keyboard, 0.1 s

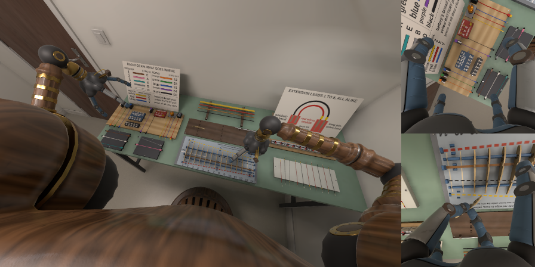R 290 748 311, 0 100 1, -48 -1 88, 0, tips 0 -8 179, 132 0 169, 0 10 180, -138 0 165. L -488 572 562, 32 94 13, 79 -18 -59, 195, tips 0 110 179, 110 0 179, 0 -110 179, -110 0 179. Base. Camera 1634, 0 87 50, 100 0 0

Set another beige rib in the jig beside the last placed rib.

R> a1 f1 s14 q8
